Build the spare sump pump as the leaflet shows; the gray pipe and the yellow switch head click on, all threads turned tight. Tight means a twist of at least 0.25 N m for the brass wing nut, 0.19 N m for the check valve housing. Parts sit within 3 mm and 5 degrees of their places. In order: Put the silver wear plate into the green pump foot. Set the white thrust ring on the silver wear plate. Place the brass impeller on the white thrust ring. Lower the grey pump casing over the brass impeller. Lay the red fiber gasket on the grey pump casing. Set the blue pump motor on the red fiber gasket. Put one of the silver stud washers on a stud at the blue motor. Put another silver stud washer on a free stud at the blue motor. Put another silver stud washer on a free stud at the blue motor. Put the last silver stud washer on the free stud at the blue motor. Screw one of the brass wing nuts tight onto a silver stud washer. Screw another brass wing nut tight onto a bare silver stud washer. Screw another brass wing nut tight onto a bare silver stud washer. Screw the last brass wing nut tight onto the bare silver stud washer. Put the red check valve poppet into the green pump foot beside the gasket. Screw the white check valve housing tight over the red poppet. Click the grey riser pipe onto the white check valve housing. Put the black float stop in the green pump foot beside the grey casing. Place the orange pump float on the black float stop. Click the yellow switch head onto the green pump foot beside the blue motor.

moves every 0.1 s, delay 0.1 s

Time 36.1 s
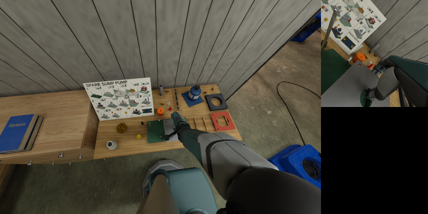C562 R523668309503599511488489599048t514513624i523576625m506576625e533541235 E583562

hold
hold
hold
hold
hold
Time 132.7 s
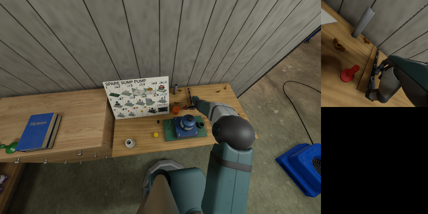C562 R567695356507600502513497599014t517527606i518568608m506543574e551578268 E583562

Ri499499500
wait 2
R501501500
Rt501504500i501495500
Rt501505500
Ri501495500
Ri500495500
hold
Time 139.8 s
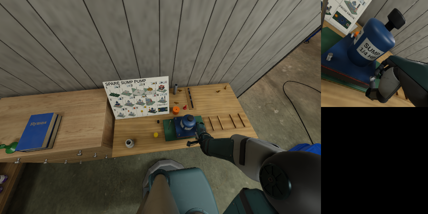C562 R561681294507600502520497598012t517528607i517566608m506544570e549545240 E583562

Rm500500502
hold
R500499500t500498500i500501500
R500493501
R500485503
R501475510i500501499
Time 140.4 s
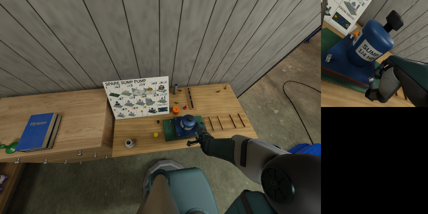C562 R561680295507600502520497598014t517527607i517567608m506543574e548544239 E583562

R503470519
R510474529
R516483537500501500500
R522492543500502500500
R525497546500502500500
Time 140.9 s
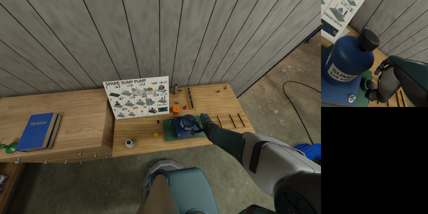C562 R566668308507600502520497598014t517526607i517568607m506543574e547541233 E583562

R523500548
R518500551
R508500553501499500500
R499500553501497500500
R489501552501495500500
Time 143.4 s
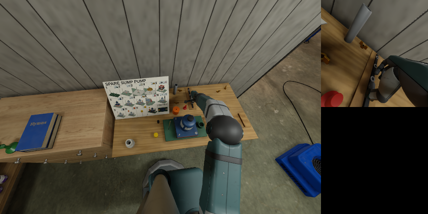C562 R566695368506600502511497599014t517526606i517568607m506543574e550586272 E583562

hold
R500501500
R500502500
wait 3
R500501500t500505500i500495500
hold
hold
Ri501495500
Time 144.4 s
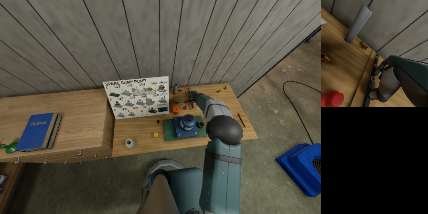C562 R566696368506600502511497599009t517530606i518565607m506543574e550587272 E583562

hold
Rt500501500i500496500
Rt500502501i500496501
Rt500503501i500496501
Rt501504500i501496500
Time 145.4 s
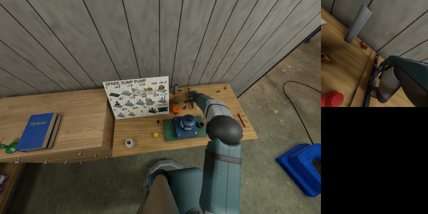C562 R566696368506600502511497599003t518533606i519558607m506543572e550586272 E583562

hold
Rm500500497
hold
R501500500t500503499i501496499
R501497500t500504498i501494498m500501498
R500493499i501494497m500500497
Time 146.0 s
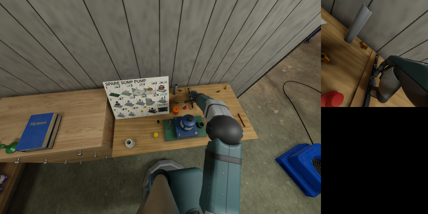C562 R566695368506600502511497599002t518533606i518558608m506544568e550586272 E583562

R499490499t500506498i501493497m500500497
R498487497500499500500m500500497
R494481494500498499500
R490476489
R483476483500497499500
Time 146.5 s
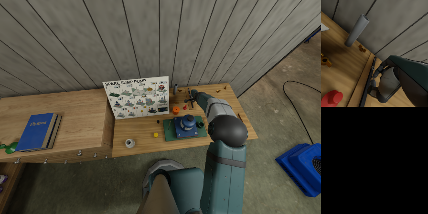C562 R564689366507600503509497599003t517533607i518557608m506544564e549581270 E583562

R478481478500496499500
R479489479499496499500
R484496485499497499500
R492500492
hold
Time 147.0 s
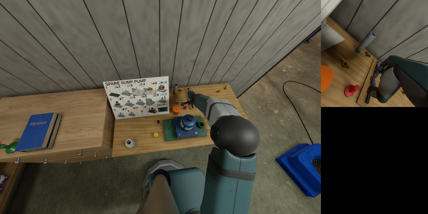C562 R555682357508600503504497600003t517533607i518557608m506544563e545569264 E583562

R499500499500500500500
hold
hold
B501500500
B507500500
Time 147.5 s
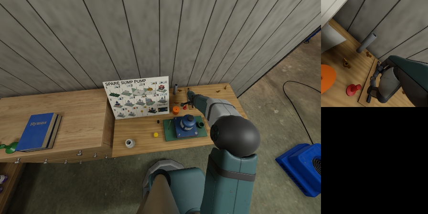C562 R555682357508600503503497600003t517533607i518557608m506544563e545569264 E583562

B519500500
B534500500
B548500500
B557500501
B562500501
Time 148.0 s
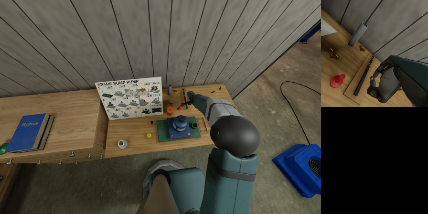C562 R555682357508600503503497600003t517533607i518557608m506544563e542569263 E583562

B564500501
B563500501
B558500501
B548500500
B536500500
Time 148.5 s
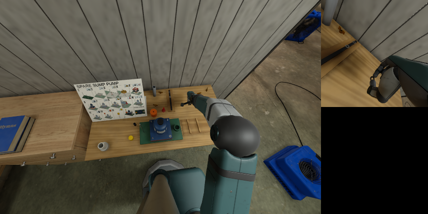C562 R555682357508600503503497600003t517533607i518557608m506544563e542569263 E583562

R498499500 B522500500
B509500502
B501500511
B499500526
R499500500 B500500544
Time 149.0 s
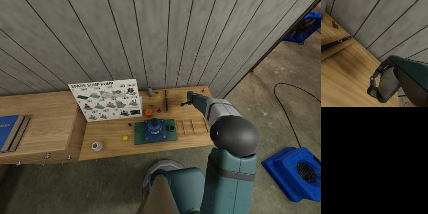C562 R555682357508600503503497600003t517533607i518557608m506544563e546569264 E583562

B500500558
R499500500 B500500568
B500500572
B500500573
B500500570
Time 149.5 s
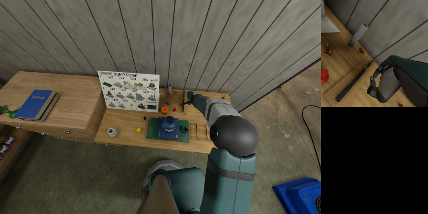C562 R554682357508600503503497600003t517533607i518557608m506544563e547569263 E583562

B500500562
B500500550
B500500534
B500500517
R501500500
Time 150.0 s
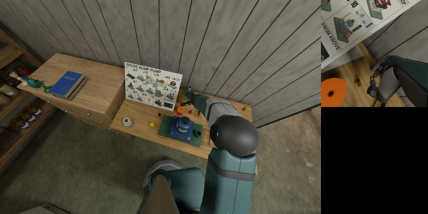C562 R555682357508600503503497600003t517533607i518557608m506544563e545569264 E583562

R502500499
hold
hold
hold
R498493496
R496484491500499500500t501507496i501495497m500501499
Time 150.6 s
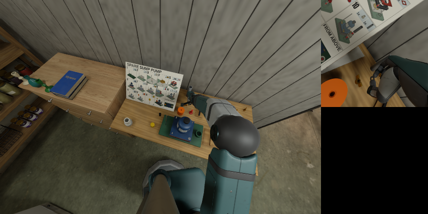C562 R555682357508600503503497600003t517533607i518557608m506544563e545569264 E583562

R492471485500498499500
R488461479500498499500
R486454476500498500500
R485451473500497500500
R484453470499496499500
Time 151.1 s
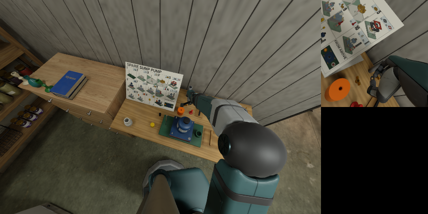C562 R551667349509600504500496600003t517533607i518558609m506545562e542555253 E583562

R482456466499496499500
R478462461499495499500
R475469457499494499500
R473478453499494499500
R472487451499493499500
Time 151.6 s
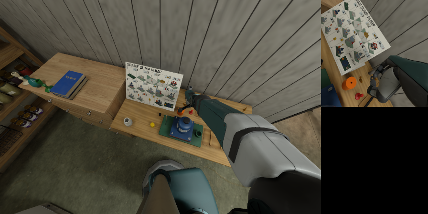C562 R541646331510599505492496600003t517533607i518558609m506545562e537539231 E583562

R471495449499492499500
R471502449500492499500
R472514451500491499500
R474525456499491499500
R479539466499493499500
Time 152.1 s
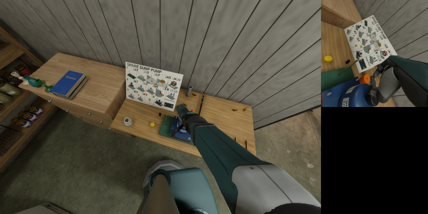C562 R527644306512599507479496598003t517533607i518558609m506545562e534532212 E583562

R485548477499495500500
R491553487
R496550495
R498539498
R499526500
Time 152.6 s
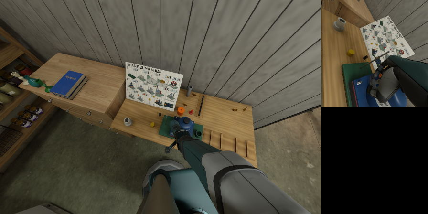C562 R521668294512599507471497596003t517533607i518558609m506545562e531537227 E583562

R499513500
hold
hold
hold
hold
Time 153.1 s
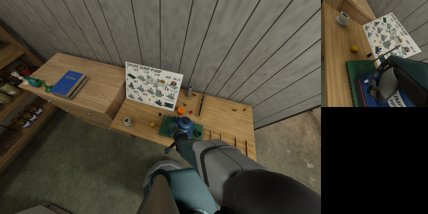C562 R521675295512599507471497596003t517533607i518558609m506545562e530540234 E583562

R500501499
R500503499
R500505499
R500505500t500506497i502493496
R500504500
R500503499
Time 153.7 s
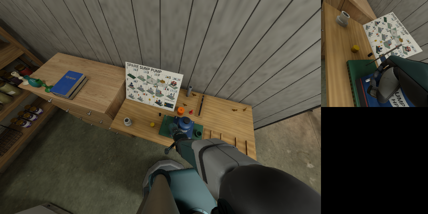C562 R521677294512599507471497596003t517533607i519558609m506545562e530541236 E583562

R500503499
R500504500
R500504500
R500503500
hold
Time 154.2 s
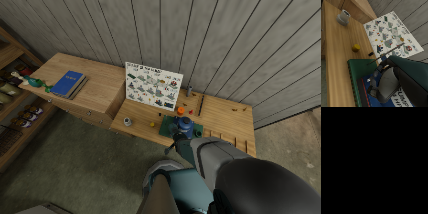C562 R521678294512599507471497596003t517533607i520558608m506545562e530543238 E583562

hold
hold
R500505499
R500509499t500504498i500495498
Rt500501499i500498499
Rt500499500i500501500
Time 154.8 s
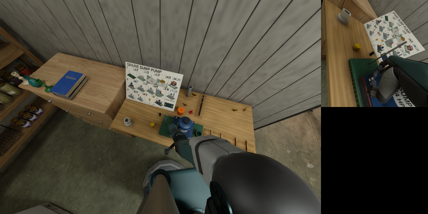C562 R521681294512599507471497596003t517533607i519558609m506545562e529544240 E583562

R500500500t500496501i500503500
R500500500t500494502i500505500
Rt500496500i499507499m500499505
Rm500498507
Rm500499508
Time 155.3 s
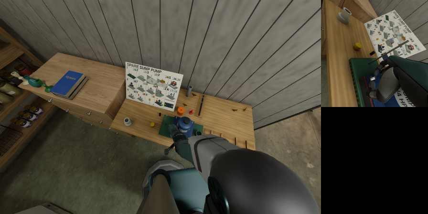C562 R521681294512599507471497596010t517528608i519563608m506545564e529545241 E583562

Ri499501500m500500506
Ri499500500m500500504
Rm500500503
hold
hold
R500492500t500498500i500502500
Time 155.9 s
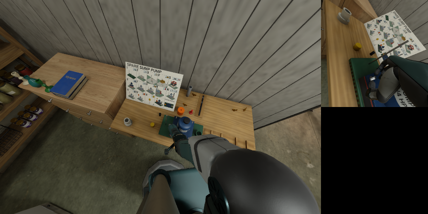C562 R521681294512599507471497596012t517528607i517566608m506543574e529544241 E583562

R500482500
R500469499
R500458499
R500449500
R501445503
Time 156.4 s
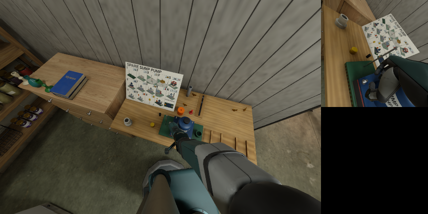C562 R521670294512599507471497596014t517526607i517568608m506543574e531537228 E583562

R505448511500502500500
R509453522500504500500
R514466535500505501500
R519478545500507501500
R523491550499508501500
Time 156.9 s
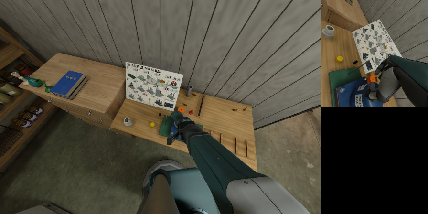C562 R524645303512599507475496597014t517526607i517568608m506543574e534531210 E583562

R526497551500508501500
R531500548500508501500
R536500543501509501500
R541500537501509501500
R542501530501509501500
